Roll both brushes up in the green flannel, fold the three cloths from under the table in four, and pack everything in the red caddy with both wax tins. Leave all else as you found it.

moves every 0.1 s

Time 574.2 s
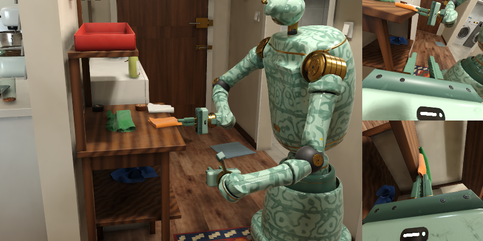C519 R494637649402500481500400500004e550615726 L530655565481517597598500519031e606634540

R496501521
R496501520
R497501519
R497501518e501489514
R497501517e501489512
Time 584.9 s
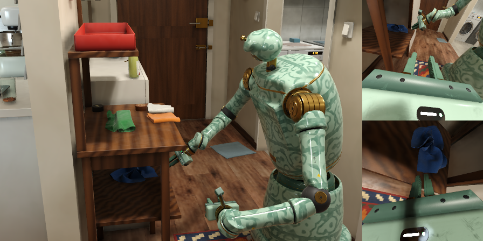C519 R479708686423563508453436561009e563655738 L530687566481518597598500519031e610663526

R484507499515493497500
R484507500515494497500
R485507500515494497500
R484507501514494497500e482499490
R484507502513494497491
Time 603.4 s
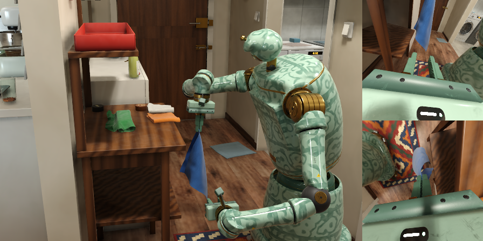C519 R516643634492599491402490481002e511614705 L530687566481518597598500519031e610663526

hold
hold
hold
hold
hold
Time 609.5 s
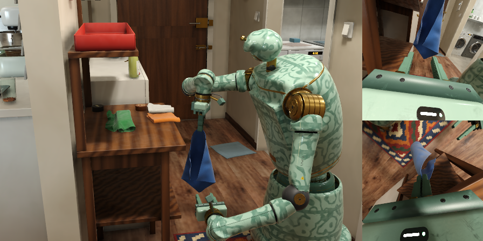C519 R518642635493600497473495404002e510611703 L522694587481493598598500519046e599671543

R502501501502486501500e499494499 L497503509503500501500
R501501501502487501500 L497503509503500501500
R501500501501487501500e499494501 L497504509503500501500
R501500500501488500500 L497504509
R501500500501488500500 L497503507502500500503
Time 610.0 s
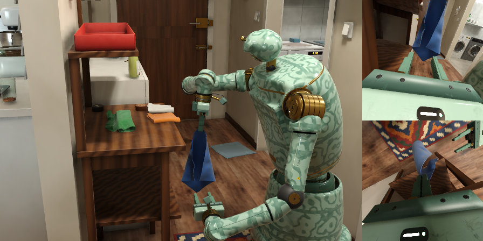C519 R518642635492600498496497400002e509610703 L520695591481488597598500519046e596672547

R501501500502489501500e499496500 L497503507503500500500
R501501500502490501500 L498503507
R501501500501491501500 L498503506502500501500
R502500501501491500500 L498503506502500501500
R501501501501492501500 L498502506
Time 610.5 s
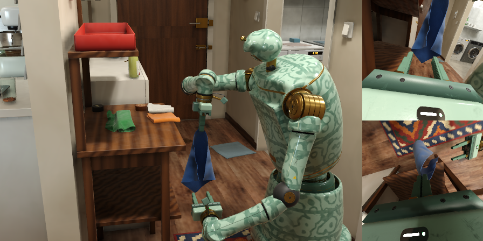C519 R519642635492600499514500401002e509610703 L519696595481483597598500519049e593672550

R501500500501493501500 L499502505501500500500
R501501500
R501501500500498500500
hold
hold
L500501500
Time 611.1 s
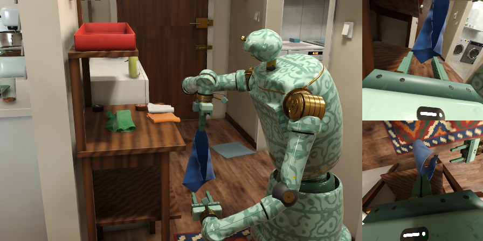C519 R519642635491600499519501402002e509610702 L518697596481483597598500519049e592673551

hold
hold
hold
hold
hold
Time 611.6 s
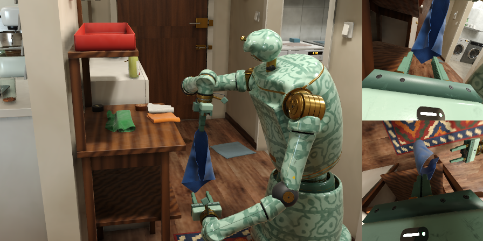C519 R519642635491600499519501402002e509610702 L518697596481483597598500519049e592673551

hold
hold
hold
hold
hold
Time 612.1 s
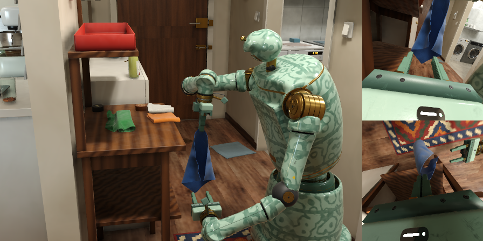C519 R519642635491600499519501402002e509610702 L518697596481483597598500519049e592673551

hold
hold
hold
hold
hold
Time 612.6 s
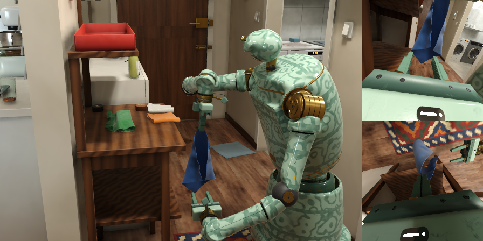C519 R519642635491600499519501402002e509610702 L518697596481483597598500519049e592673551

hold
hold
L503501501500498500500
L507500501501496500500
L509500502501495501500
L509500503500494501497
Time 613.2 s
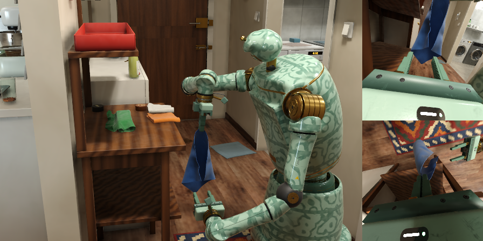C519 R519642635491600499519501402002e509610702 L520697596477482596597500523049e597674552

L509500504500494500500
L510499505501493500500
L509499505501493500500
L508499506501492500495
L506499507500492501500
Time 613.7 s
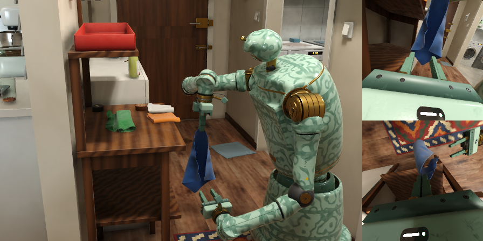C519 R519642635491600499519501402002e509610702 L525696599465481592593500536041e609676557

L506499508500492501500
L505498508501491500500
L504498508501491500496
L502498509501491501500
L501498509501491501497
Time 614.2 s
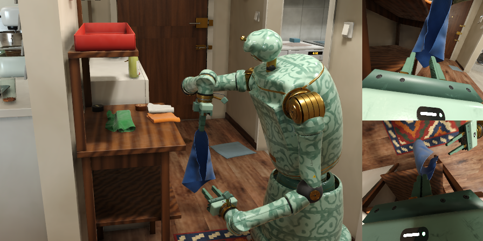C519 R519642635491600499519501402002e509610702 L527695603451480585587500550037e619676565

L501498510501491500500
L500498509500491500500
L499498509500492500500
L498498510500493500500
L497498511
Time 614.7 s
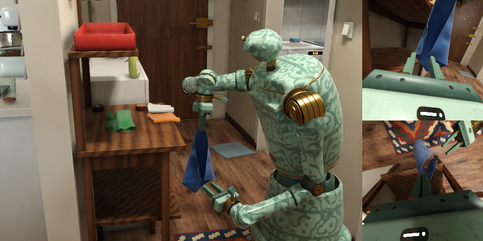C519 R519642635491600499519501402002e509610702 L526693608439480577578500562034e625675576

L495498511500498500497
L492497511
L491497512
L490498512
L490498511
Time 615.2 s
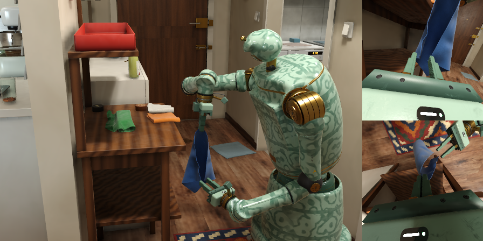C519 R519642635491600499519501402002e509610702 L522691614438480576577500564031e623675580

L491498509
L492499508
L496500505
L499500502
hold
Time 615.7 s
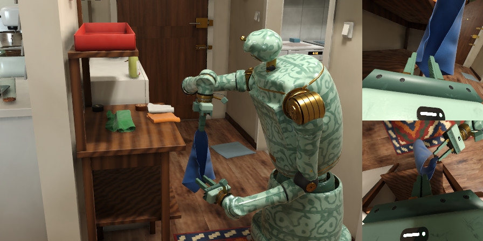C519 R519642635491600499519501402002e509610702 L519690617438480576577500564031e620675582

hold
L500501500500501500484
L499501501500501501469
hold
hold
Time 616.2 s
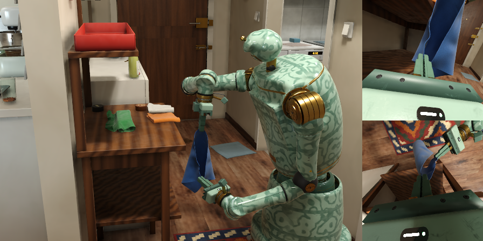C519 R519642635491600499519501402002e509610702 L519690617439479576578500563002e619675582

hold
hold
hold
R500501500500497500500e500495502 L501500498498501498500
R500502500500494500500e500494502 L502500494494501497500
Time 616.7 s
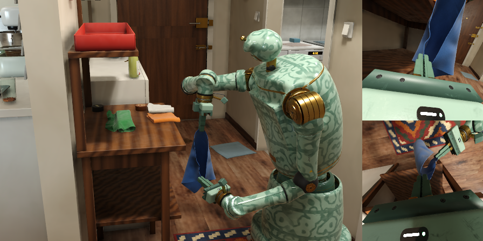C519 R519642635491600499522501402002e509610703 L519690617439482577578500562002e620675581

R500503501501493501500 L503500491492501497500
R500504501501492501500 L503500491491502496500
R499504501501491501500 L502498490490502496500
R500504500501490500500 L503498490489502496500
R500504500501489501500 L503498489489503495500
